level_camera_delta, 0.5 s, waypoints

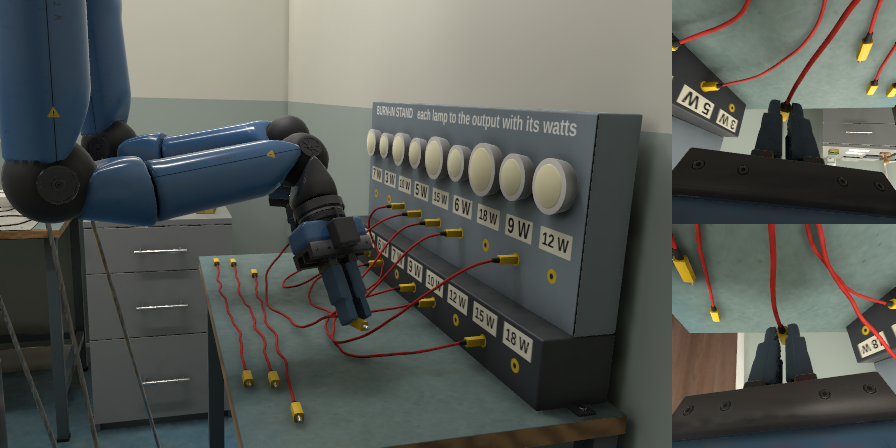R 30 270 750, 34 81 -48, 81 0 58, 11. L -64 253 1204, 7 81 58, -99 0 13, 11. Base. Camera 361, 1 20 98, 100 -3 0

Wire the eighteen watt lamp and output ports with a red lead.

R551466471500439500489 L587468338499564500489 B500500500
